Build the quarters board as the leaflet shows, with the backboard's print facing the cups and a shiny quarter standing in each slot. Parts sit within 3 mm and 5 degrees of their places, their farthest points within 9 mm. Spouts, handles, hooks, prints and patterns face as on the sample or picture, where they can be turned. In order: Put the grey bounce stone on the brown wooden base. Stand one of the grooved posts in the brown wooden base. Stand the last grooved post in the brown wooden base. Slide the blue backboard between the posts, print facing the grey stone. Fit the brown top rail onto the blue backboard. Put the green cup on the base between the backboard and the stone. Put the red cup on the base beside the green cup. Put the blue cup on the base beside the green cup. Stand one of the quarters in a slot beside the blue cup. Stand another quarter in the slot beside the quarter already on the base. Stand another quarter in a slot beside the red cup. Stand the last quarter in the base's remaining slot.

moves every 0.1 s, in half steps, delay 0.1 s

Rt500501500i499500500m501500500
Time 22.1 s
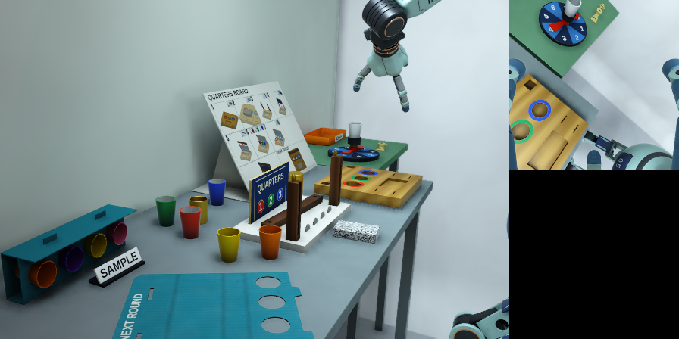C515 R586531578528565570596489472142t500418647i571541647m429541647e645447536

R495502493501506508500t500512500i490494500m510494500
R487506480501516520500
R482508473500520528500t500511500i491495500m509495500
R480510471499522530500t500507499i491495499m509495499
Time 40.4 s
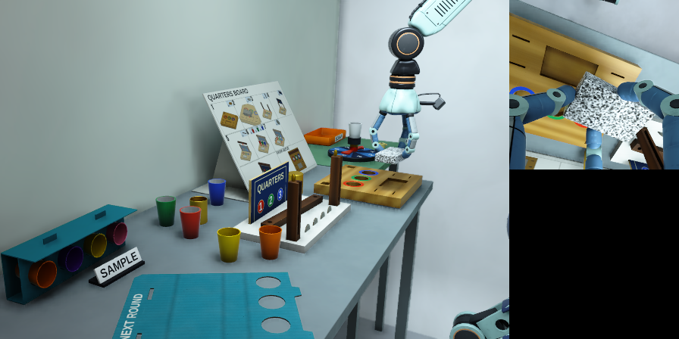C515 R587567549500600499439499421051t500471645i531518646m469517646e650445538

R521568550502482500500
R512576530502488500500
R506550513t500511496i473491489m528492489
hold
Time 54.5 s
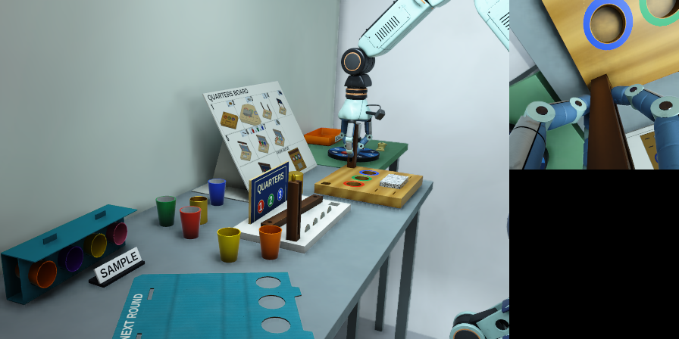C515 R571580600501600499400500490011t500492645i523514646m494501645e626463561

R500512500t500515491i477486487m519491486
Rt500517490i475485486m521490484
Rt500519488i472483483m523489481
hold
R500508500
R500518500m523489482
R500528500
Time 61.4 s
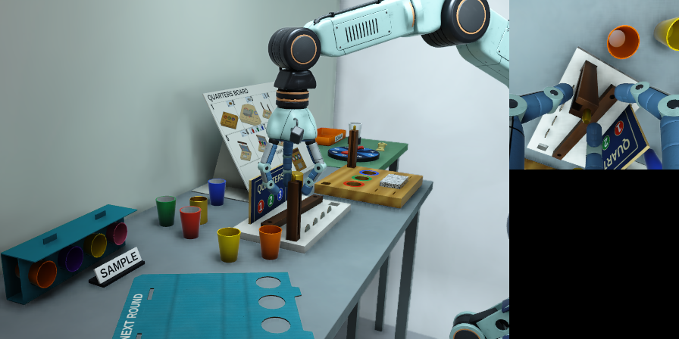C515 R516571476500600500412500548048t500468646i527516646m473516646e596492506

R500562500t500497501
R500540500
R500518500
R500506500
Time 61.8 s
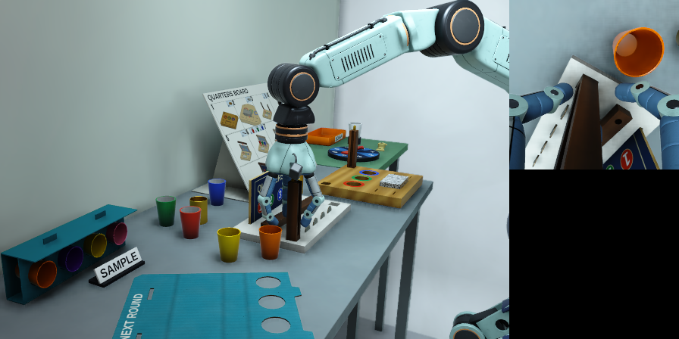C515 R516585476500600500412500548050t500467647i529517647m472517647e594496506

hold
Rt500505500i495497500m505497500
hold
Rt500505500
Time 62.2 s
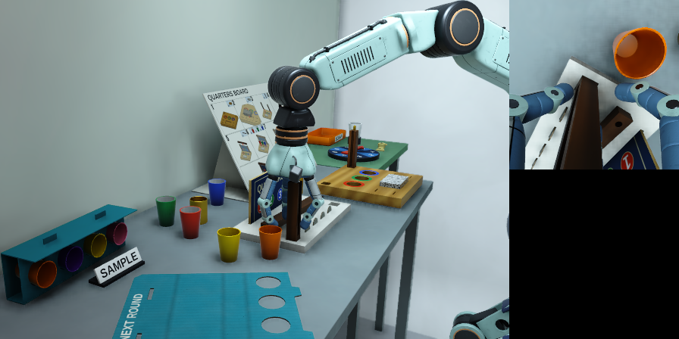C515 R516585476499600500412499548047t500469647i527516647m473516647e594496506

Rt500505500i495497500m505497500
Rt500505500i495497500m505497500
Rt500500499
Rt500499500i495497500m505497500
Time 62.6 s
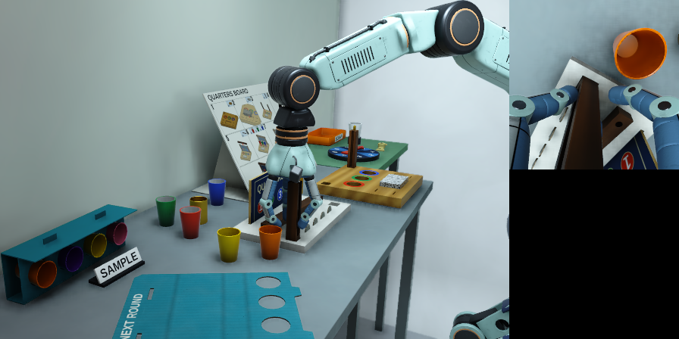C515 R516585476500600500412500548035t500473647i521512647m479512647e594496506

Ri495497500m505497500
Ri495497500m505497500
Ri495497500m505497500
Ri495497500m505497500
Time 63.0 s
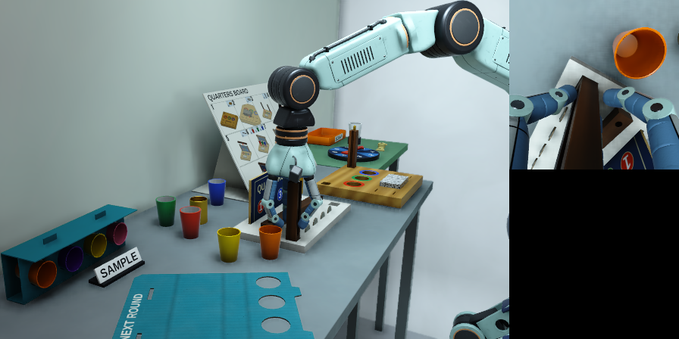C515 R516585476499600500412500548028t500472647i516509647m484509647e594496506

Ri495497500m505497500
Ri495497500m505497500
Ri495497500m505497500
Ri499499499m505497499
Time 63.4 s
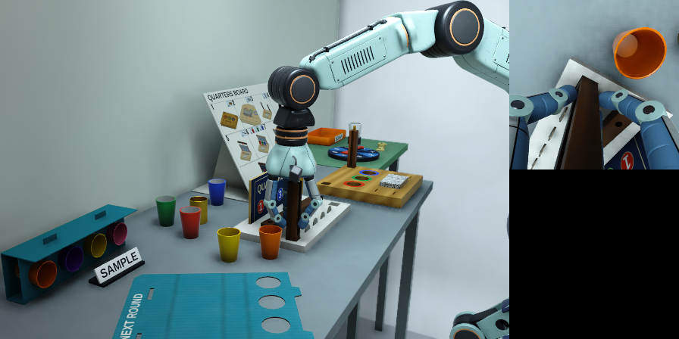C515 R516585476499600500412500548020t500471647i511507647m489507647e594496506

Rt500510497i490494494m510494494
Rt500519492i481489486m518489486
Rt500526488i475485480m523485480
Ri478486482m520485482
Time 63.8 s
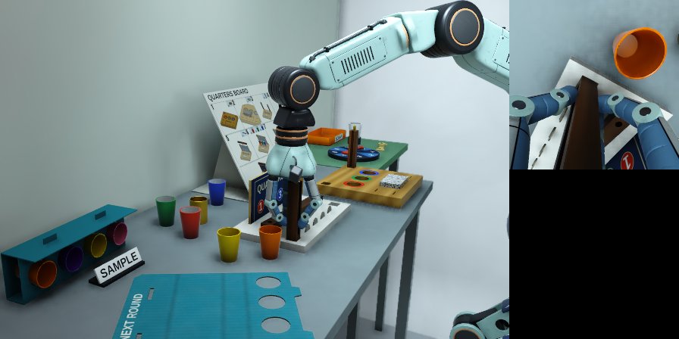C515 R516585476499600500412500548011t500474646i506505644m495505645e594496506

Ri477486481m522485481
Rt500523489
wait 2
R500486500
R499468504500498500500
R506448517500490500500i478486482
R515438535500480500500
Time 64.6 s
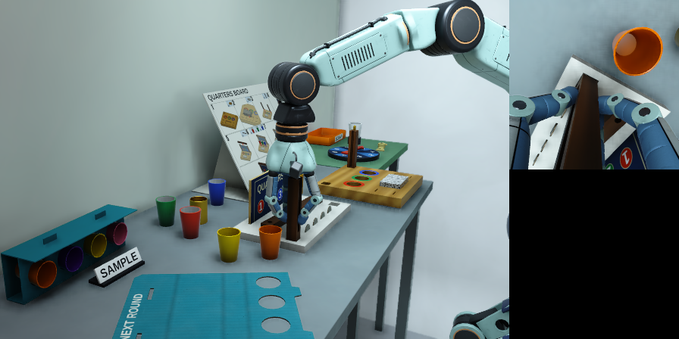C515 R516582476500600500412500547011t500474646i505505644m495505645e594495506

R520444552500472500500
R523460560500466498500
R523472562500464498500
R525478564500464500500
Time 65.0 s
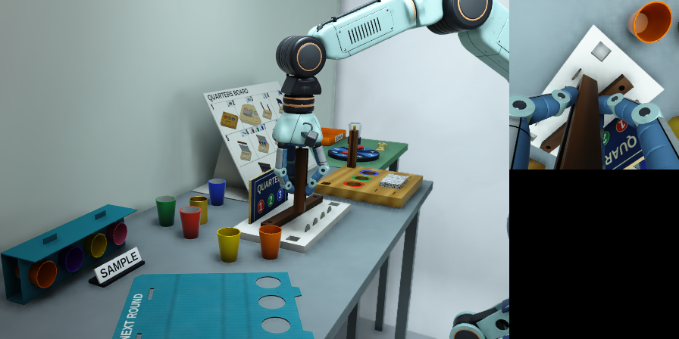C515 R520571486499600500404500529011t500474646i506505644m495505645e599484512

R527480563500464500500
R527482565500464498500
R526484567500464498500
R524486566500464500500
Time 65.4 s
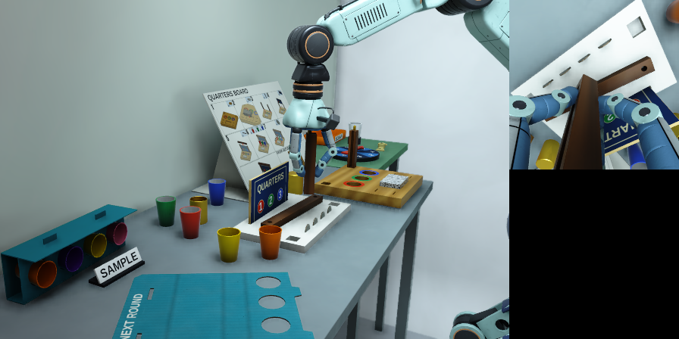C515 R525567500500600500400500502011t500474646i506505644m495505645e605474520

R526486569502462500500
R526486567502462498500
R526486567500464498500
R526486567500464500500
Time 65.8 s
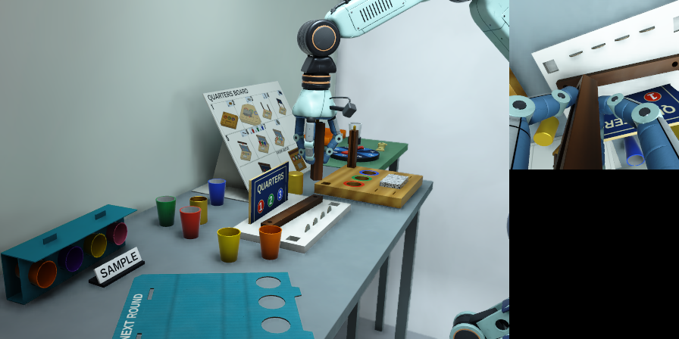C515 R531564514500600500403500474011t500474646i506505644m495505645e611467527

R526486567500464500500
R526488567500464500500
R524492566502464498500
R526496569502464498500
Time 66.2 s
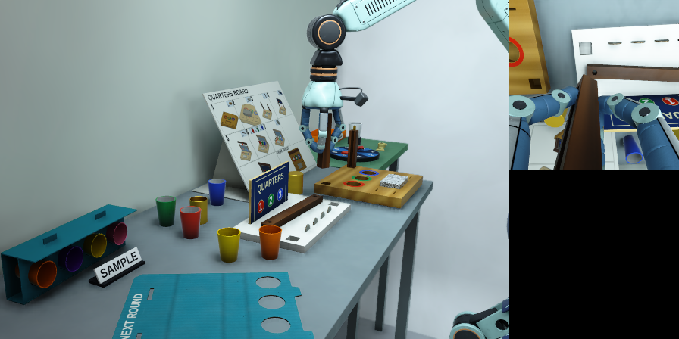C515 R537561529499600499414499449011t500474646i506505644m495505645e617462533

R526504569500464500500
R526512567500464500500
R525526560502464500500
R522540552502464498500
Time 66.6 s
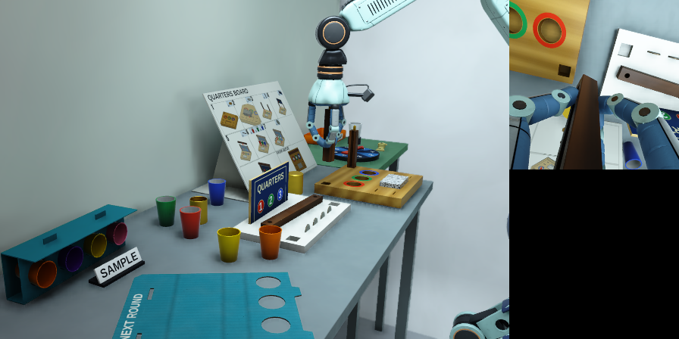C515 R543562544499600499431499428011t500474646i506505644m495505645e621460539

R514560539500470498500
R508572526500480500500
R504550513500490500500
R502516502
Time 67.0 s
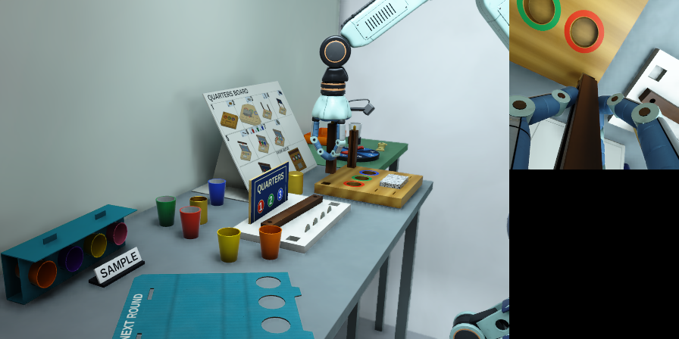C515 R547575553500600500449500414011t500474646i506505644m495505645e617463543

hold
hold
R490504500500502500500
R480510501500504500500
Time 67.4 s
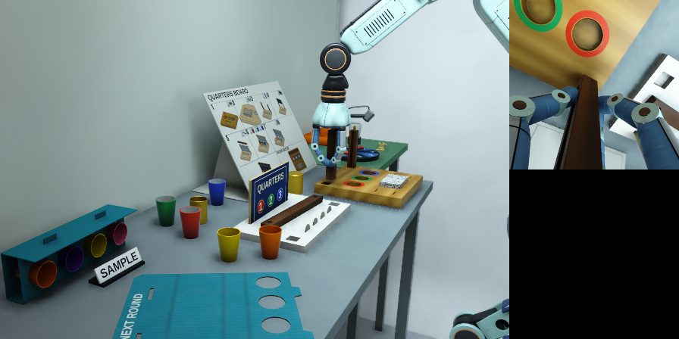C515 R547576553500600500449500414011t500474646i506505644m495505645e617463543

R484512500
R494512499
R500512500
R500514500
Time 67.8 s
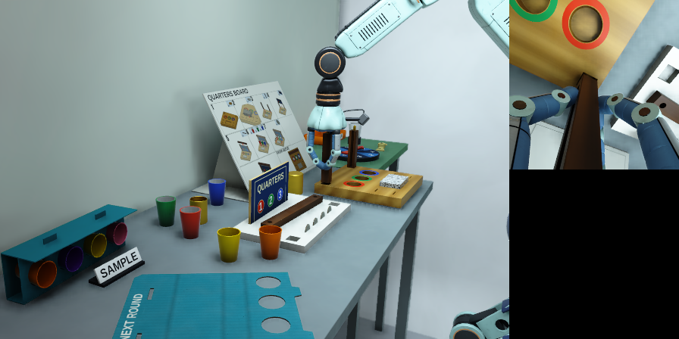C515 R544578553500600500448500415011t500474646i506505644m495505645e615466543

R500514500
R500516500
hold
hold
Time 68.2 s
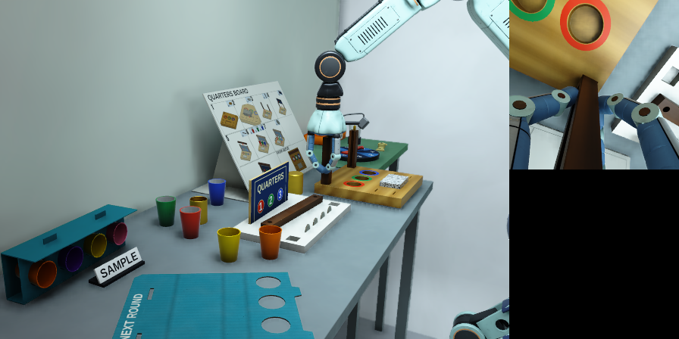C515 R544581553500600500448500415011t500474646i506505644m495505645e613467543

hold
R502518500
R502530500
R500536500
R500536500
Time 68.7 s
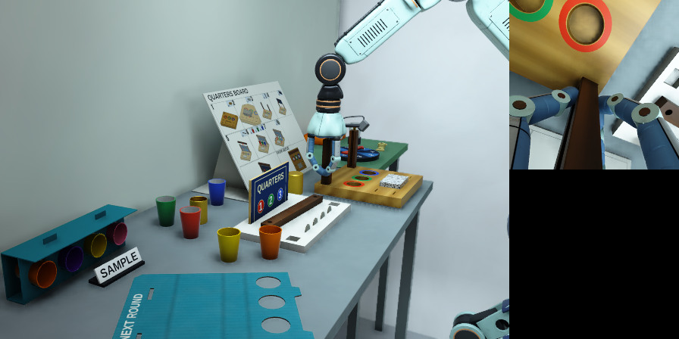C515 R544582553500600500448500415011t500475646i505505644m495505645e613467543

R502526500
hold
hold
R500516500
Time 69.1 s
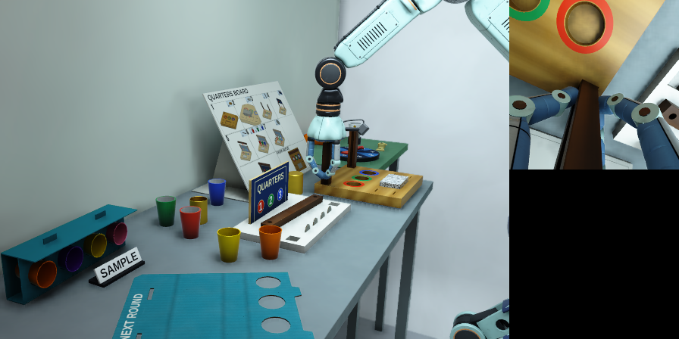C515 R544584553500600500448500415010t500475646i506505644m495505644e612468543

R500508500t500517493i483489487m517489487
R500506500t500506498i494496496m506496496
Rt500499500i501500500m499500500
Rt500497500i503501500m497501500
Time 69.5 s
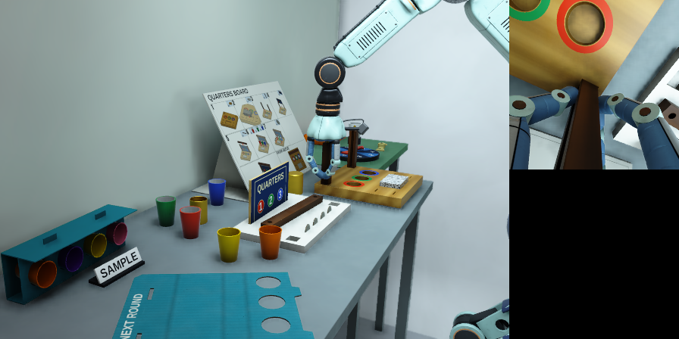C515 R544584553500600500448500415012t500474646i506505645m495505645e612468543

Rt500496500i504502500m496502500
Rt500486500i518510501m480510501
Rt500486500i522511501m476512501
Rt500493500i517509501m481509501
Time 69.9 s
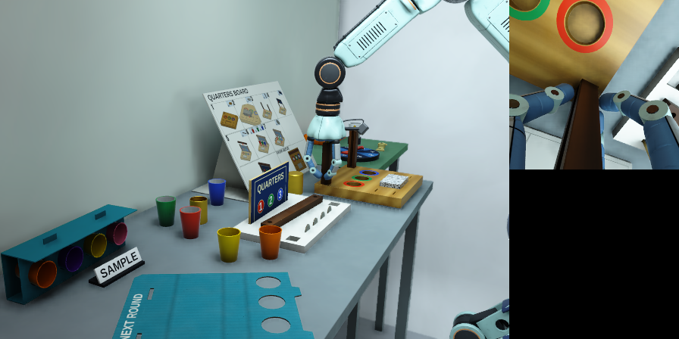C515 R544584553500600500448500415041t500462647i519512646m480513646e612468543

Rt500503500i509504501m491504501
Rt500508500
Rt500507500
hold
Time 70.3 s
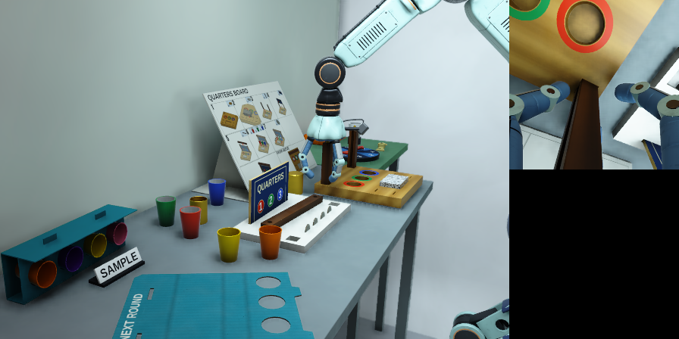C515 R544584553500600500448500415052t500465647i528517647m471517647e612468543

hold
hold
R502496500
R502478500
R500440500
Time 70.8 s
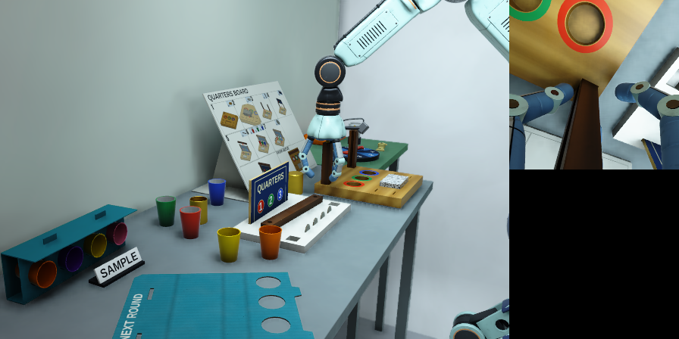C515 R544583553500600500448500415050t500468647i528517647m471517647e612468543

R500406500
R500388500
R497394493500502500500t500505500i496497500m505497500
R473424468500510500500
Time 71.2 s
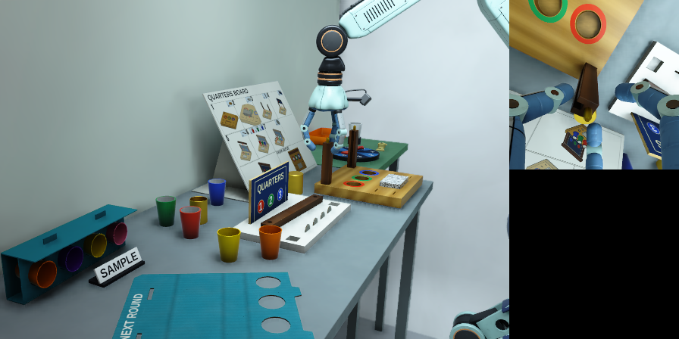C515 R544563553500600500448500415050t500468647i528517647m471517647e620461542

R449458440500518498500t500505500i496497500
R433482425500524498500t500501500i498499500
R429492418500528500500t500506498i492496497m508495497
R431496419500528502500t500501500i499500500m501499500
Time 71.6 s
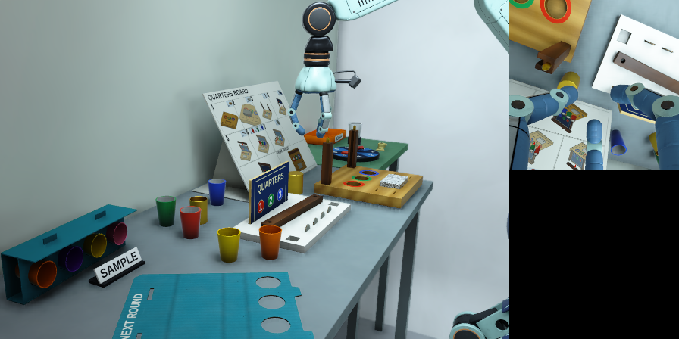C515 R533554540501600500436500423039t500473647i524514647m476514647e617463538

R431498419500526502500t500506498i493496497m507496497
R429504418500526502500t500498501i502501501m498501501
R431514421500526502500t500499501i501501501
R440536430500524500500
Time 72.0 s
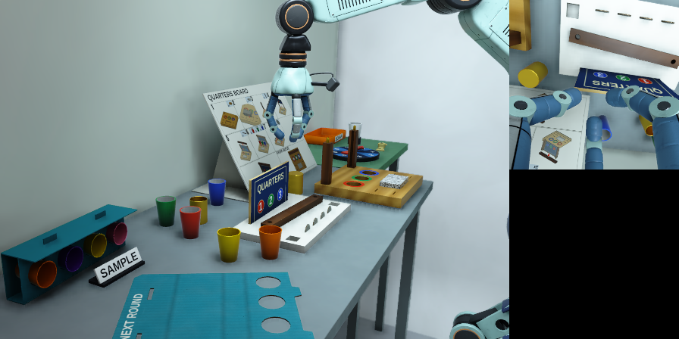C515 R517554522500600501422500438031t500476646i520512645m480511645e605474530

R452552444500520500500
R473538468500512502500
hold
R500500500
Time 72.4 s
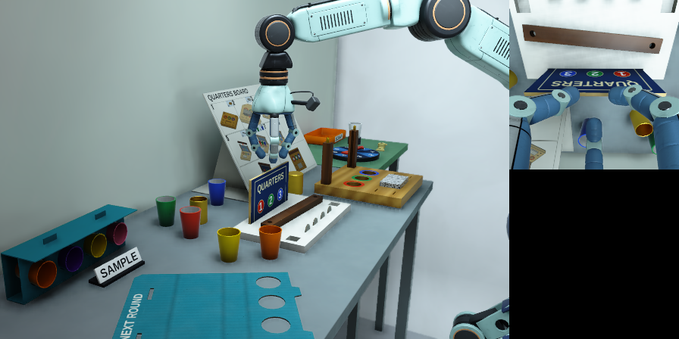C515 R509562512500600501415501448035t500474647i522513646m478513646e595489523

hold
R500506502
R500524502
R500546500
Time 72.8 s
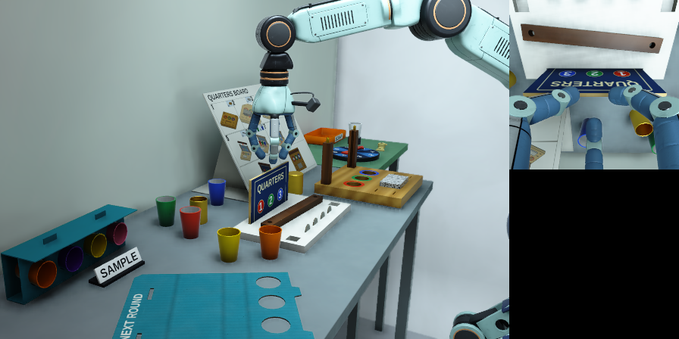C515 R509563513500600501415500448035t500474647i522513646m478513646e595488523

R500560500
R500564500
R500564500
R500560500
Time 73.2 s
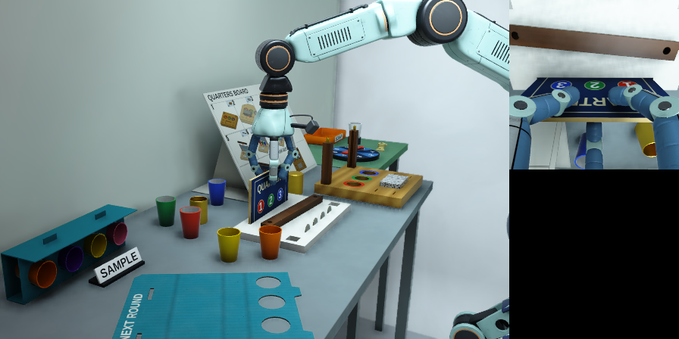C515 R509576513500600501415500448035t500474647i522513646m478513646e593491524

R500536500
hold
hold
Rt500506500i496497500m504498500
R500500500498500500500
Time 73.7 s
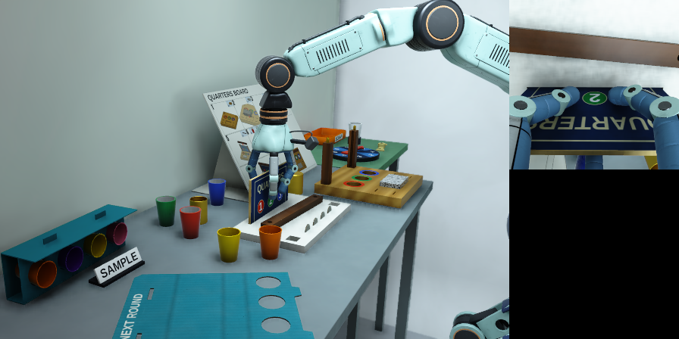C515 R509582513500600501415500448035t500474647i522513646m478513646e592494523

Rt500506500m504498500
Rt500506500i496498500m504498500
Rt500506500i496498500m504498500
Rt500506500i496498500m504498500
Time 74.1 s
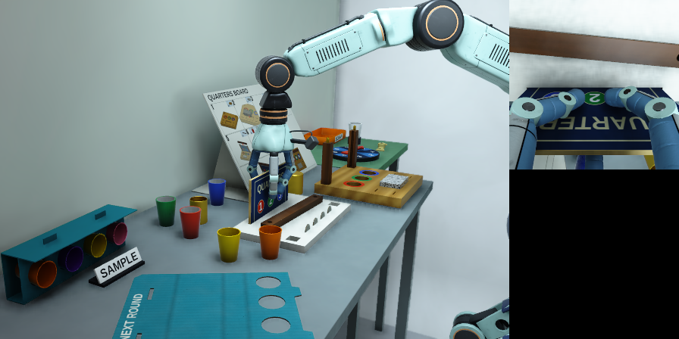C515 R509582513500600500415500448024t500481647i518510646m482510646e592494524

Rt500506500i496498500m504497500
Rt500506500i496498500m504497500
Rt500506500i496497500m504497500
Rt500506500i496497500m504498500
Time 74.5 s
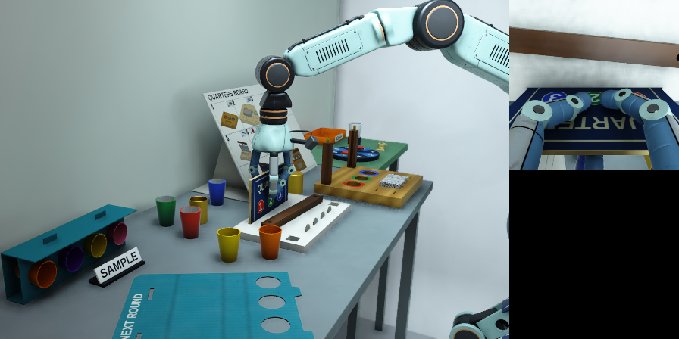C515 R509582513500600500415500448013t500489647i513508647m486508647e592494524

Rt500500499i496497500m500500499
Ri495498500m500500499
Rt500499499i495498500
Ri495497500
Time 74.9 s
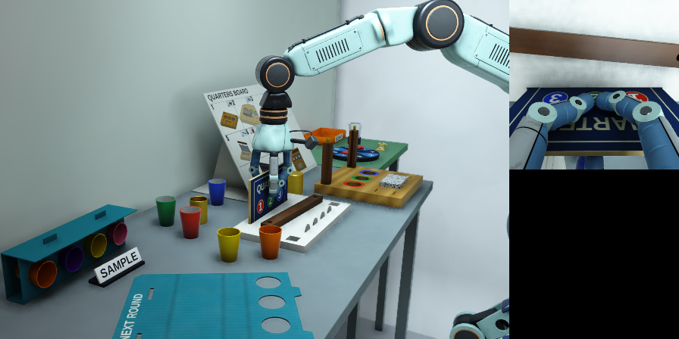C515 R509582513500600500415500448008t500491647i509505647m487508647e592494524

Rt500504498i495497496m506497497
Rt500512494i485492489m516491491
Rt500520488i477487480m525486482
Rt500520487i475486479m526485480
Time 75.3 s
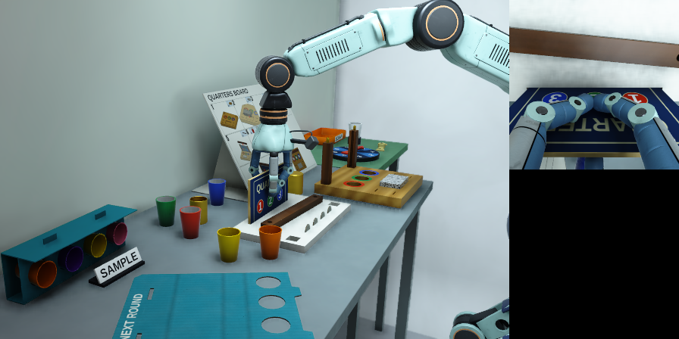C515 R509582513500600500415500448003t500492646i506503646m488507646e592494524

Rm526485481
hold
Rt500519488
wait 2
R500486500
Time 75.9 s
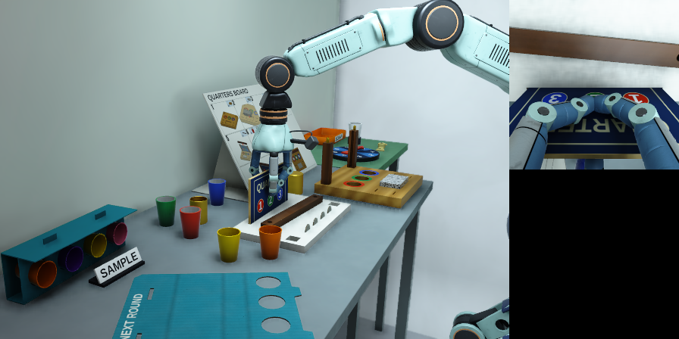C515 R509582513500600500415500448001t500494645i505503645m489507645e592494524

R500466502
R503434505
R509406509
R517396521
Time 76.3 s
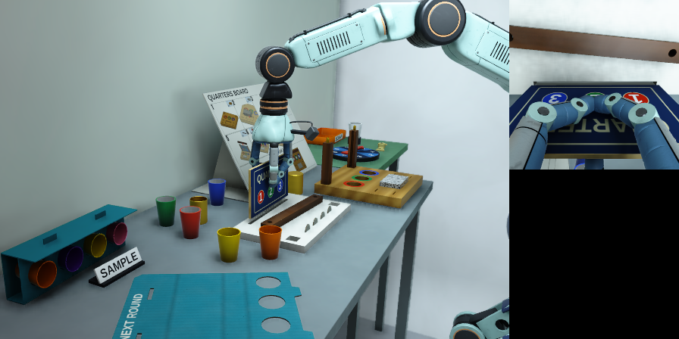C515 R509575513500600500415500448001t500494645i505503645m489507645e593491524

R525402532
R536416546502502500500
R546426558
R554440569
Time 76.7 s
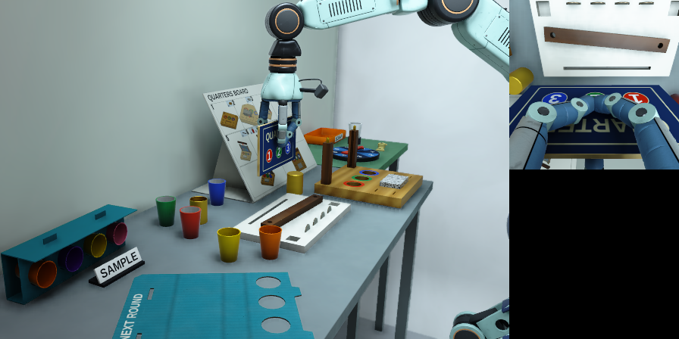C515 R514554520499600500414499448001t500494645i505503645m489507645e601479528

R559454576
R563468580
R562476582500502498500
R564480583
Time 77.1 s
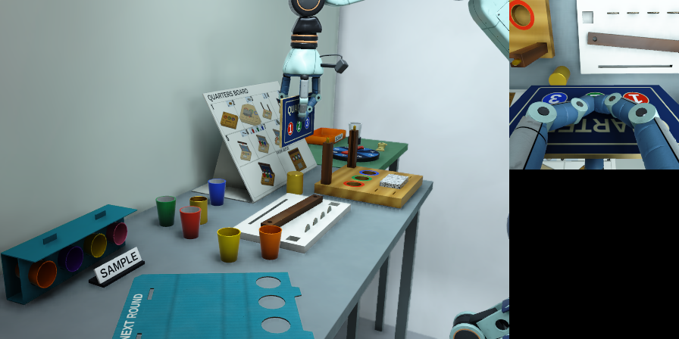C515 R527544536499600500414499448001t500494645i505503645m489507645e614465535

R564482583
R564482583
R564484585502502500500
R566490585
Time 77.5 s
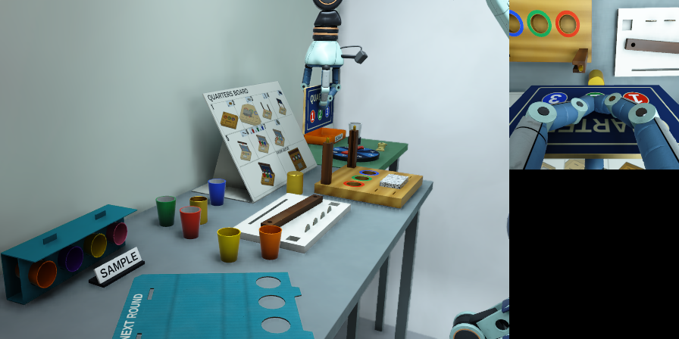C515 R541539554499600500414499449001t500494645i505503645m489507645e626457541

R565500581
R558524574
R547542562
R529532537
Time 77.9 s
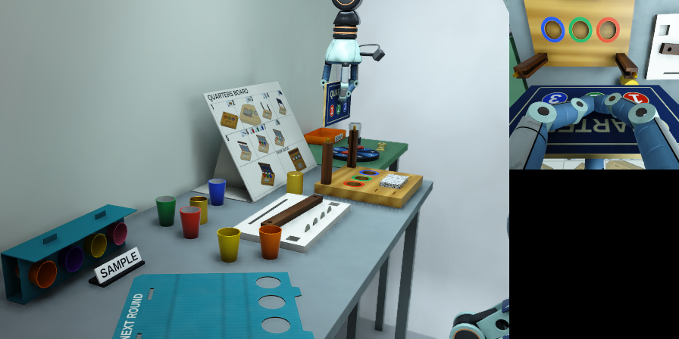C515 R555540571498600501413499450001t500494645i505503645m489507645e635452544

hold
hold
hold
R498512498504502499500
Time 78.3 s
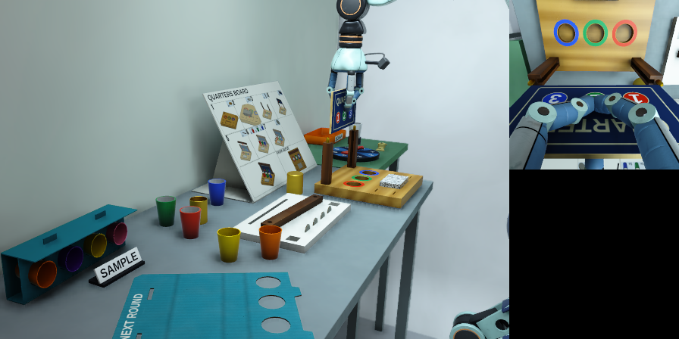C515 R559544576499600501413500450000t500494645i505503645m489507645e636452545

R496524497507502497500
R496520497
R498512500502500498500
R500506500
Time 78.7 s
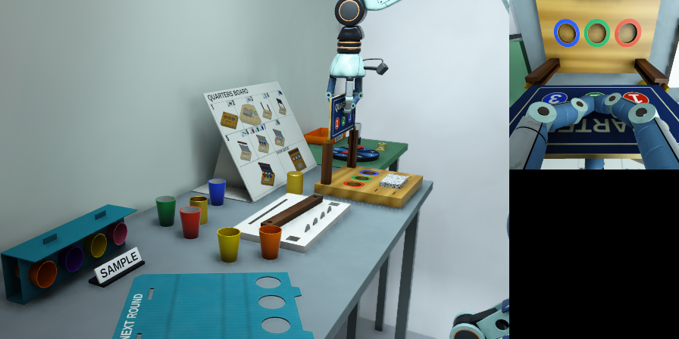C515 R558548575501600504413502451000t500494645i505503645m489507645e634453545

R500506498
R500506498
R500506498
R500508498
